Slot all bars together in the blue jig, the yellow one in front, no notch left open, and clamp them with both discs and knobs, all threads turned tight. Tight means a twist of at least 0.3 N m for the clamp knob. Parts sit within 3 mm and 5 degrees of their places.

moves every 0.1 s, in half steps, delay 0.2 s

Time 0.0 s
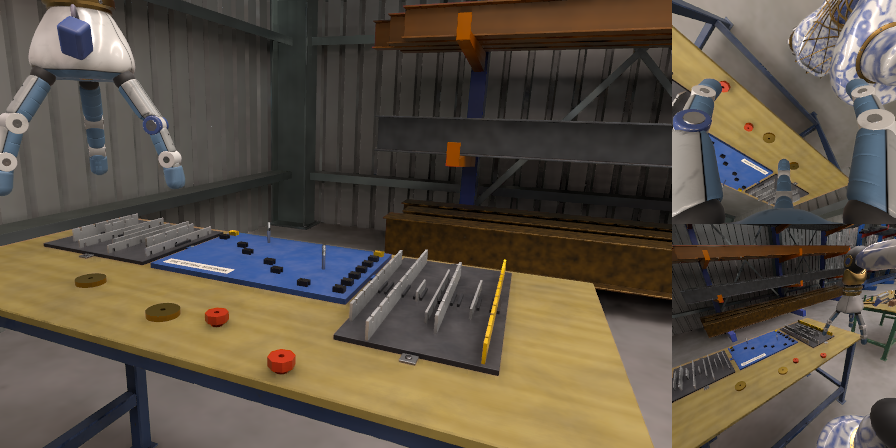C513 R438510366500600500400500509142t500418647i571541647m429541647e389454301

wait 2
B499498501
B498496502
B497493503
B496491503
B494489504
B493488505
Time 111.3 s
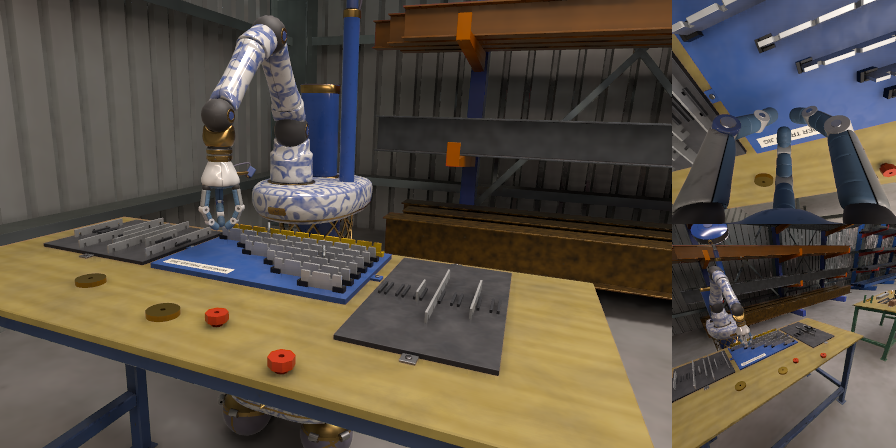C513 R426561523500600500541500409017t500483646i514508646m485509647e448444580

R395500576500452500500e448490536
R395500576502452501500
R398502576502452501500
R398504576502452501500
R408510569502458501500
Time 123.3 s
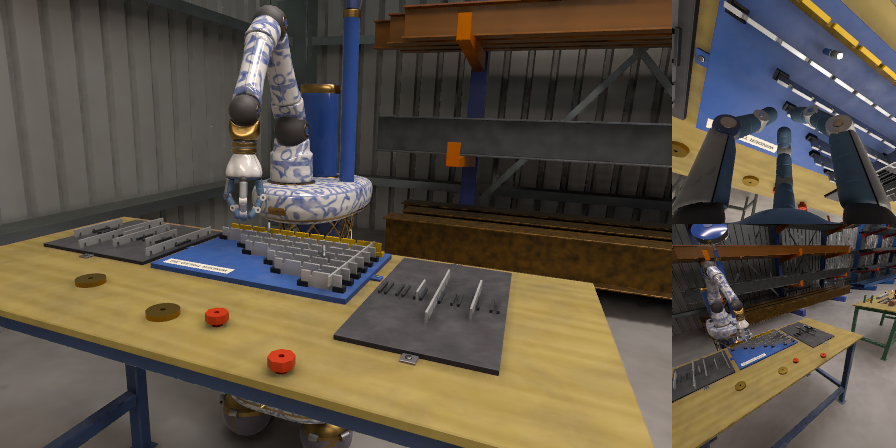C513 R440558532499600496593499463019t500482647i515509646m485509646e451437590

R380506550
R380506550e456508512
R380504550502500501500
R381504548504500501500
R381504548
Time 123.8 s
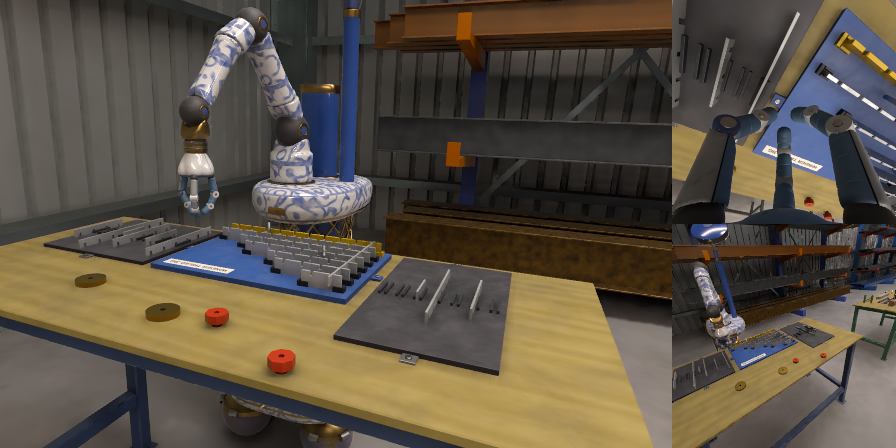C513 R407559545500600497593499462019t500482647i515509646m485509646e437437596

R380504550
R380504550502500501500
R384506548
R399514542
R416522535502500501500
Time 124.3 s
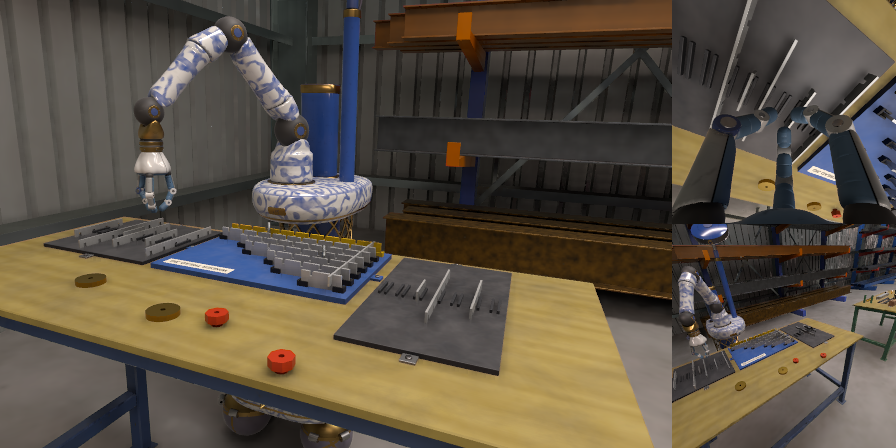C513 R374560559501600499593499462019t500482647i515509646m485509646e421443600

R442532524
R468536513
R486528505
R497518500
R500508500500500500500
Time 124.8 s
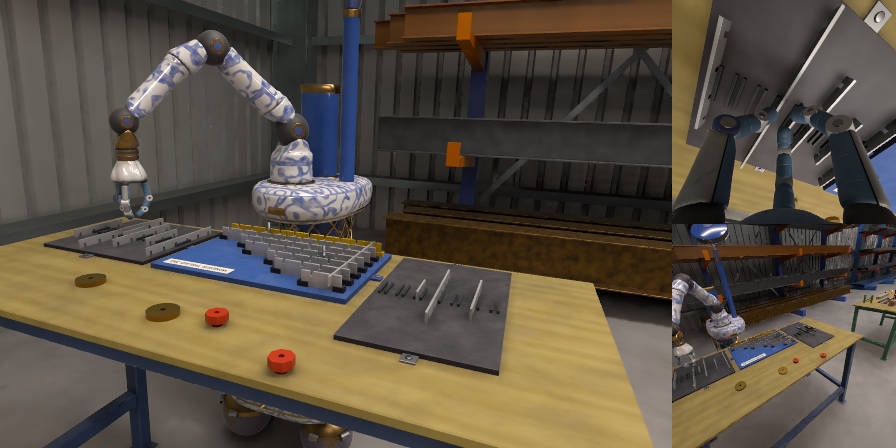C513 R357568566501600500593499462019t500482647i515509646m485509646e407453601

R500504500
hold
hold
hold
hold
hold
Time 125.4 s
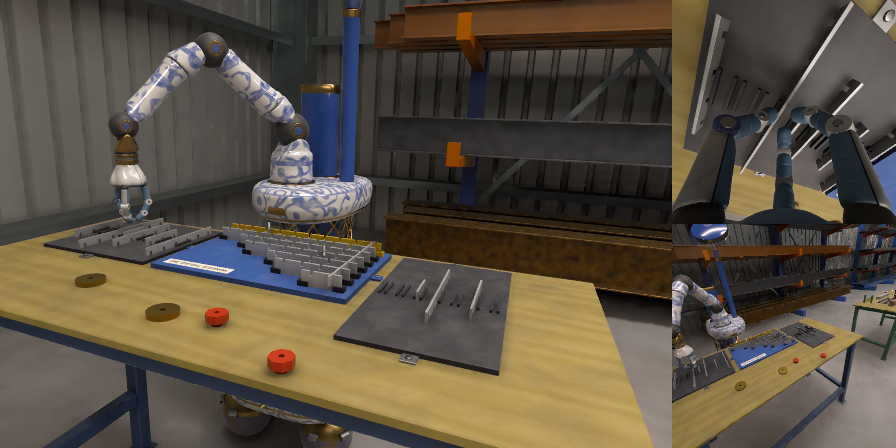C513 R356570566501600500593499462019t500482647i515509646m485509646e407454600

R502508501499502502500
R502514501
R502518501
R502518501
R500518500
R500516500
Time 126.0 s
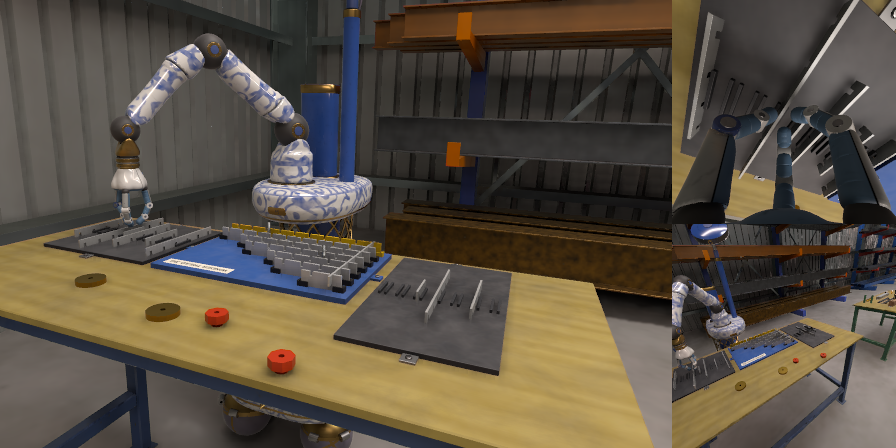C513 R357573566500600499592500462019t500482647i515509646m485509646e406455600

R500510500
R500504500
R500502500
hold
hold
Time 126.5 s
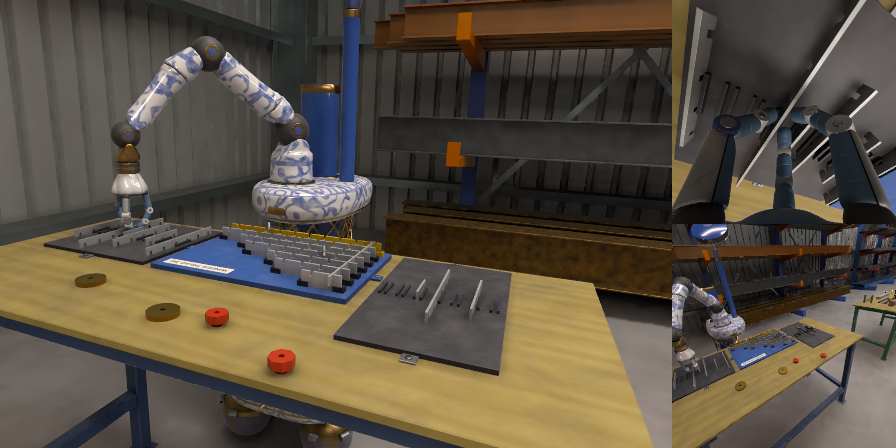C513 R357576566500600499592500462019t500482647i515509646m485509646e405456599

hold
Rt500505500i496498500m504498500
R500502500
Rt500505500i496498500m504497500
Rt500505500i496498500m504497500
Rt500503498i497498498m503498498
Rt500514492i483490489m517490489
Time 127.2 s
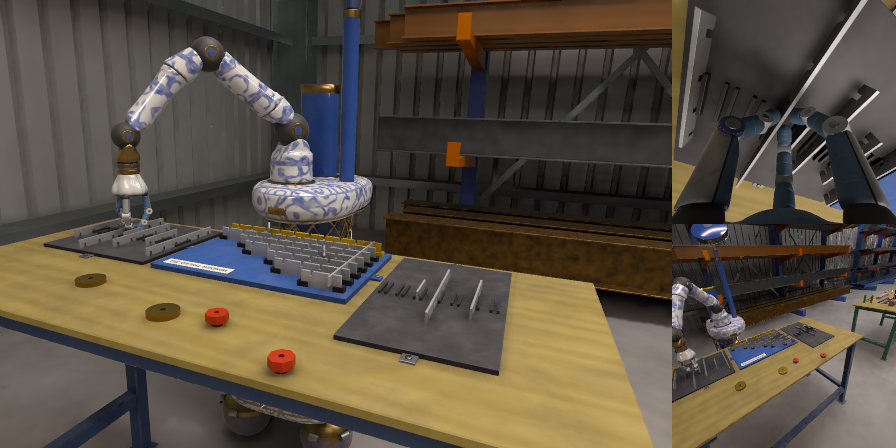C513 R357576566500600499592500462011t500487647i512507646m489507646e405457599

Rt500524484i472484477m528483476
Rt500525483i473484477m527483477
Rt500526482i474484476m526483476
Rt500525483
R501496498m526483476
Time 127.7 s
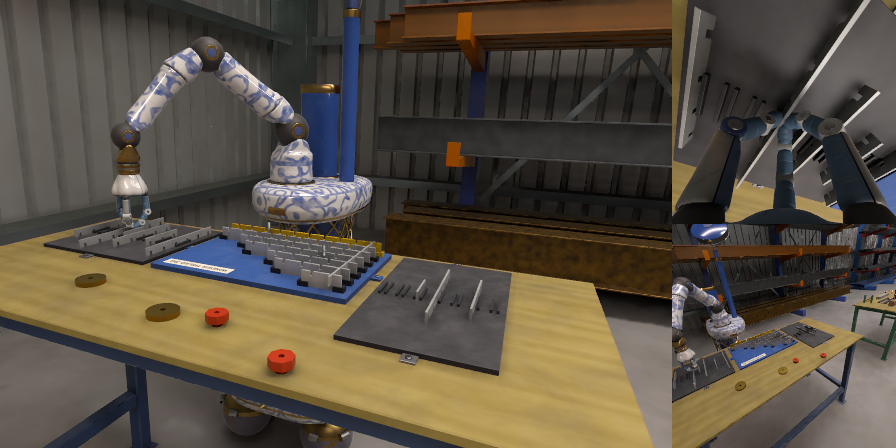C513 R357577566500600499592500462000t500490645i505504643m495504644e405457599

R501492498t500525483i474483476m526483475
R502482501
R502472501
R503454500
R504440498
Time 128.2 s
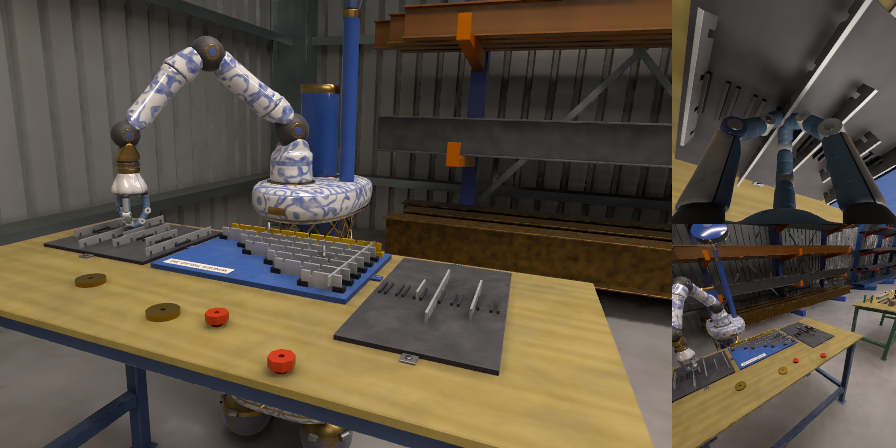C513 R357575566500600499592500462000t500490645i505504643m495504643e405456599

R519438492498500499500
R539446484
R568462473499500502500
R592474461
R608484453
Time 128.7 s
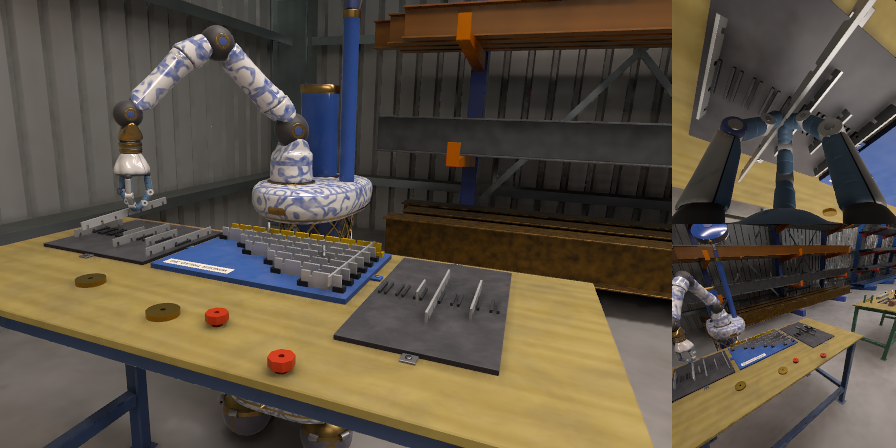C513 R361561564500600499592499462000t500490645i505504643m495505643e413447602

R616492452498500499500e562472484
R620494450
R622494451498500499500
R619494452498500499500
R617494450
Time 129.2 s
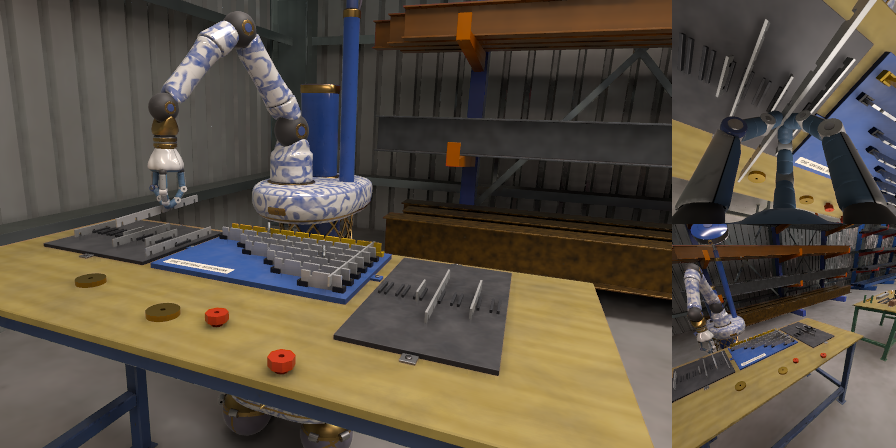C513 R390557552499600498592500461000t500490645i505505643m495504643e429439599

R619492452498500499500
R619492452
R619492452
R620494450497498500500
R617494450
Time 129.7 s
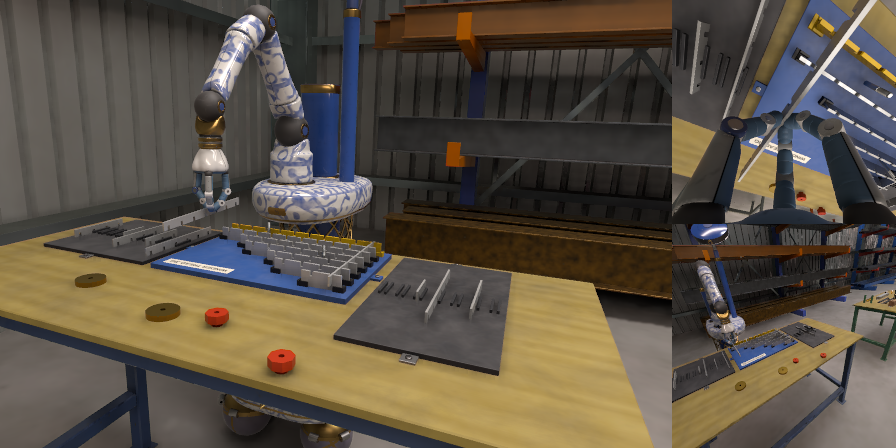C513 R423556539499600497592500461000t500490645i505504643m495505643e443435596

R617494450
R620494450498500499500
R620494450
R619492452497500500500
R617492450e556520469
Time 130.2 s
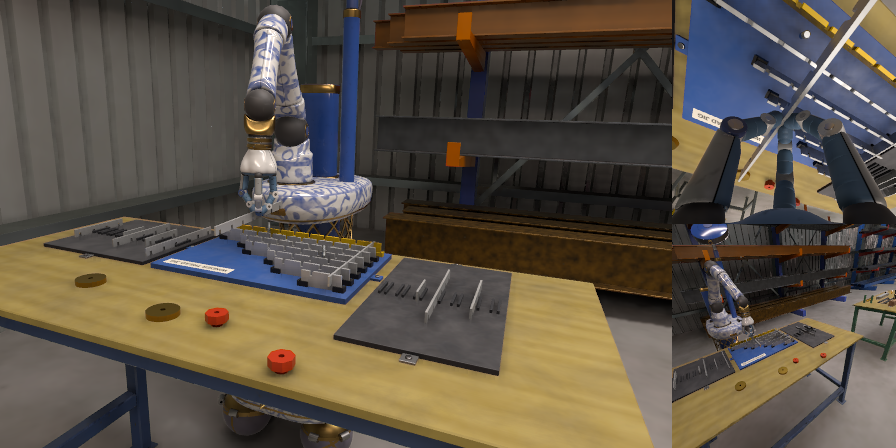C513 R460554524498600496592500462000t500490645i505504643m495505643e458438587

R619494452
R616496452
R605502456496500499500
R589510464
R564522475
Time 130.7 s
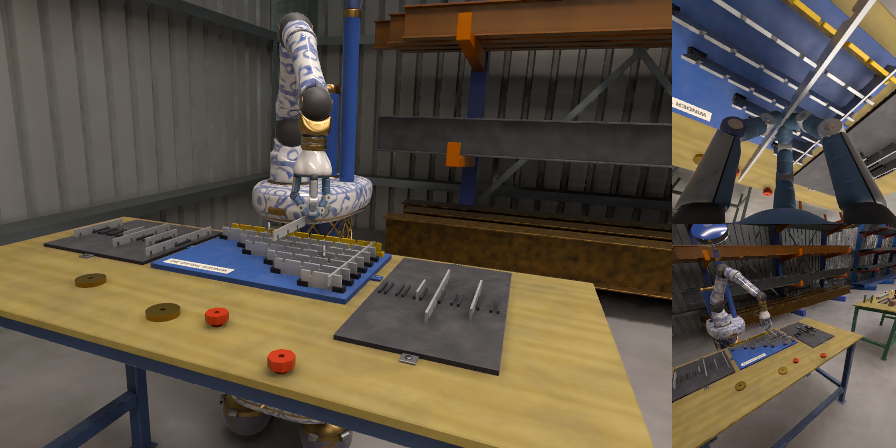C513 R492553512498600495592500462000t500490645i505504643m495505643e473445578

R538536483
R517544490
R504544498
R500532500
R497518500
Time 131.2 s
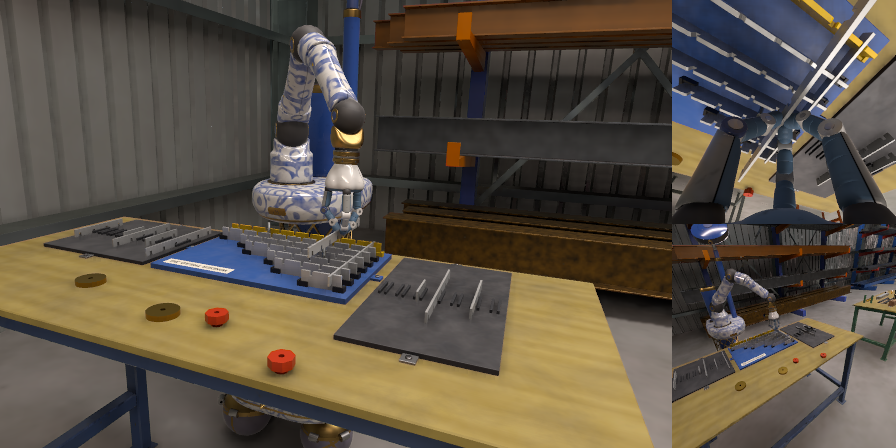C513 R504561507498600494592500462000t500490645i505504643m495505643e478452572

R499506502
R499502502
hold
hold
hold
